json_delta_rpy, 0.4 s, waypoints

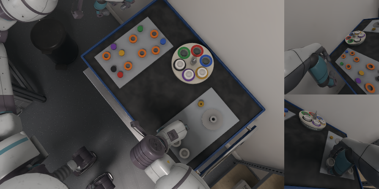R 584 -81 36, 0 0 -100, 97 -25 0, 34, tips 21 30 153, 34 84 155, 9 85 155. L 698 391 194, 1 0 -100, -94 35 -1, 24, tips 24 -27 133, 25 -89 135, 8 -54 93. Base. Camera 486 -25 1042, 10 13 -99, 77 -63 0

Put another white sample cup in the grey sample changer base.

{"right": {"position": {"x": 0.6, "y": 0.1, "z": 9.0}, "rotation": {"roll": 0.3, "pitch": -0.1, "yaw": 0.6}, "grip": 0.15, "thumb": {"thumb_x": 1.2, "thumb_y": 10.9, "thumb_z": -2.2}, "index": {"index_x": -0.8, "index_y": -5.9, "index_z": -1.6}, "middle": {"middle_x": 0.0, "middle_y": -5.0, "middle_z": -1.7}}, "left": {"position": {"x": 0.4, "y": 0.3, "z": 0.3}, "thumb": {"thumb_x": -0.1, "thumb_y": 0.1, "thumb_z": -0.1}, "index": {"index_x": -0.3, "index_y": 0.2, "index_z": 0.3}, "middle": {"middle_x": 0.5, "middle_y": 0.0, "middle_z": 0.1}}, "base": {"forward": 0.0, "left": 0.1, "turn_left": 0.0}}
